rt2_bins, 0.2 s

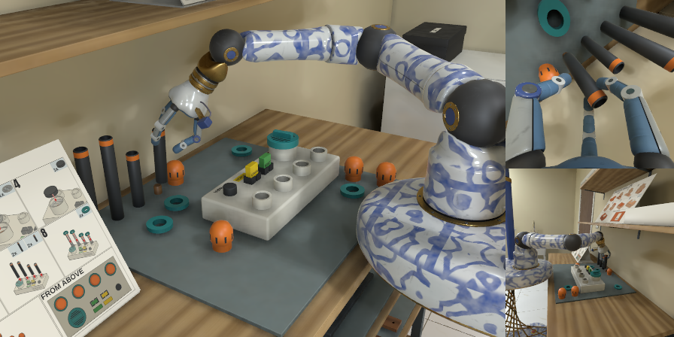R 690 91 975, 51 33 -79, 66 43 61, 39, tips 0 -40 147, 19 9 149, -19 9 149. Base. Camera -78 880 1433, 50 -74 -45, -84 -55 -2

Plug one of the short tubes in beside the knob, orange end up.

0 96 127 135 129 123 150 212 128 128 128 128 128 128 128 128 128 128 128 128
